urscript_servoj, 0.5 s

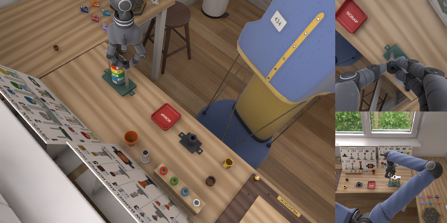R joints 130 38 -130 120 -64 20 -166, 662 -229 919, 0 0 -100, 88 -48 0, 19, tips 0 -21 176, 15 20 178, -15 21 178. Torso joints 560. Base. Camera 894 359 1621, -33 -41 -85, -87 48 11
servoj([2.2647, 0.6683, -2.2705, 2.1000, -1.1149, 0.3424, -2.8966])
rq_move(223)
set_thumb([0.000, -0.021, 0.176])
set_index([0.015, 0.020, 0.178])
set_middle([-0.015, 0.021, 0.178])
set_torso([0.560])
set_base([0.000, 0.000, 0.0000])

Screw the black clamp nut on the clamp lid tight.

servoj([2.2573, 0.6751, -2.2600, 2.0998, -1.1231, 0.3411, -2.8062])
rq_move(251)
set_thumb([0.000, -0.017, 0.175])
set_index([0.015, 0.017, 0.177])
set_middle([-0.015, 0.015, 0.176])
